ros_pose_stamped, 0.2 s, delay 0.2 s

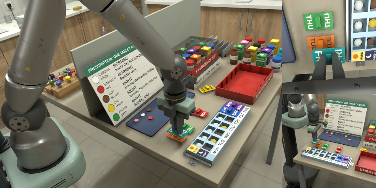R 415 -219 884, 0 0 -100, 20 -98 0, 11. Camera 1 -662 1412, 47 71 -53, 78 -61 -13
pose: {position: {x: 0.4153, y: -0.2190, z: 0.8842}, orientation: {x: 0.995, y: 0.100, z: 0.000, w: 0.000}}
gripper: {position: 0.0110}

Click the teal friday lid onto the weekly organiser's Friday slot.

pose: {position: {x: 0.5107, y: -0.2449, z: 0.8962}, orientation: {x: 0.995, y: 0.100, z: -0.001, w: 0.000}}
gripper: {position: 0.0080}
